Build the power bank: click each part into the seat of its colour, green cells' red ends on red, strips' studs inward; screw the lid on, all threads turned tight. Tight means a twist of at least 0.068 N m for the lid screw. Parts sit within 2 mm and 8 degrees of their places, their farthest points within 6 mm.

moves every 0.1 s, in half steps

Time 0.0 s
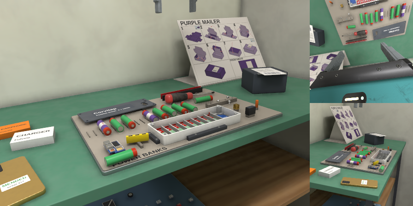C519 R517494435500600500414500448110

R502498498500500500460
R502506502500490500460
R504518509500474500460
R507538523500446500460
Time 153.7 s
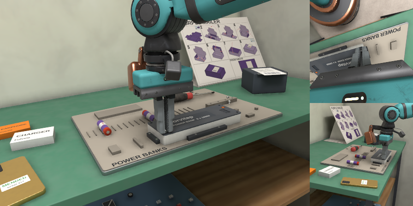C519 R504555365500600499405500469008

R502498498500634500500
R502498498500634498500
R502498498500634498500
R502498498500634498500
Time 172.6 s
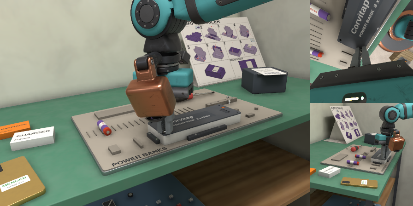C519 R504556365501600501589500455007

R500498498500634502500
R500498498500634502500
R500498498500634500500
R500498498500632502500
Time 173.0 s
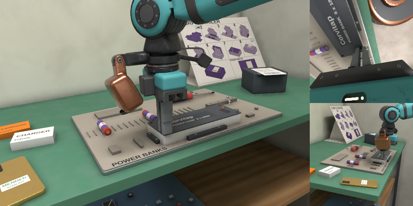C519 R504556365501600500538500407007

R500498498500632502500
R500498500500634502500
R500498500500634500500
R502498500500634500500
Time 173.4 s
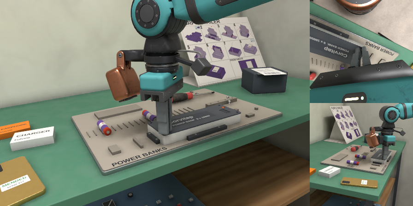C519 R504556365500600500450500414007

R502498500502634500500
R502498500502634500500
R502498500502634500500
R502498500500634500500
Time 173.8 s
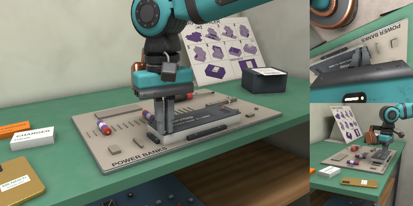C519 R504556365500600500403500477007

R502498500500634500500
R502500500500634498500
R502500500500632498500
R502500500500632498500
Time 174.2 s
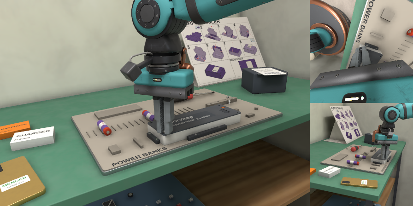C519 R503556365500600499417500555007

R502500500500634498500
R502500500500634498500
R502500500500634498500
R504500499500630498500
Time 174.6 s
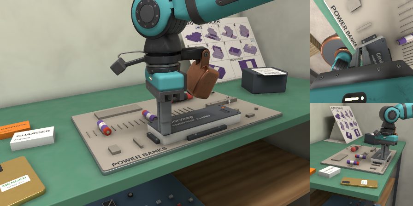C519 R503556365500600500483500599007

R504500499500596500500
R504500499500554500500
hold
hold
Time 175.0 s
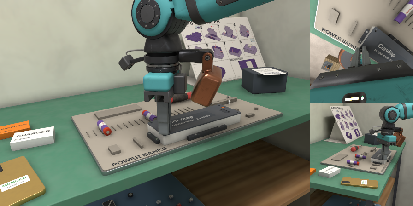C519 R503556365499600500527500596007

hold
R502498500500500500500
hold
hold
hold
R502498500500500500500
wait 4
R502498498500458498510
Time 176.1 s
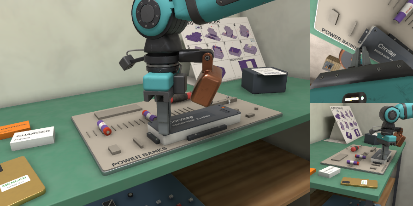C519 R503556365499600500527500596007

R502498498500420498506
R502500498500390500500
R502500500500378500500
R504498499500372500500
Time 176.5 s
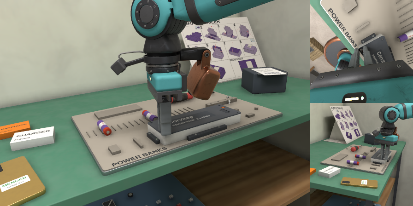C519 R504556365500600499472500596013

R502498500500368500500
R502498498500366502500
R502498498500366502500
R502498498500366502500
